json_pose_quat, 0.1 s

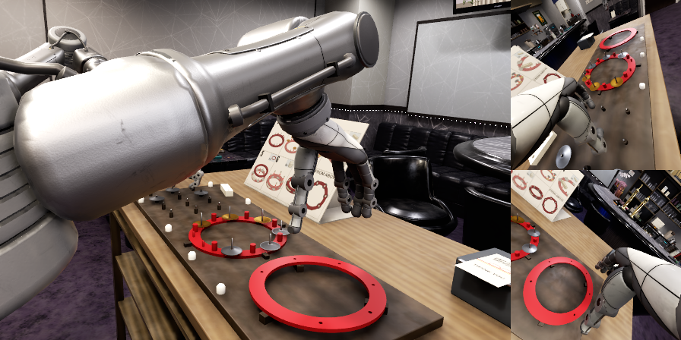R 602 -385 191, 0 0 -100, 98 17 0, 104, tips 9 -10 133, 25 112 135, 7 113 135, -11 113 131. L 554 174 82, -10 -9 -99, -65 76 -1, 27, tips 15 -21 122, 17 -81 124, 7 -47 80, -11 -44 71. Camera 283 -794 376, 44 87 -24, 89 -45 3
{"right": {"position": [0.602, -0.385, 0.191], "rotation": [0.001, 0.643, 0.766, 0.002], "gripper": 0.104, "thumb": [0.009, -0.010, 0.133], "index": [0.025, 0.112, 0.135], "middle": [0.007, 0.113, 0.135], "ring": [-0.011, 0.113, 0.131]}, "left": {"position": [0.554, 0.174, 0.082], "rotation": [0.062, 0.347, -0.936, 0.028], "gripper": 0.027, "thumb": [0.015, -0.021, 0.122], "index": [0.017, -0.081, 0.124], "middle": [0.007, -0.047, 0.080], "ring": [-0.011, -0.044, 0.071]}}

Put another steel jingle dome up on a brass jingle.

{"right": {"position": [0.602, -0.384, 0.191]}, "left": {"position": [0.525, 0.220, 0.078], "rotation": [0.065, 0.346, -0.936, 0.023], "index": [0.016, -0.081, 0.124]}}
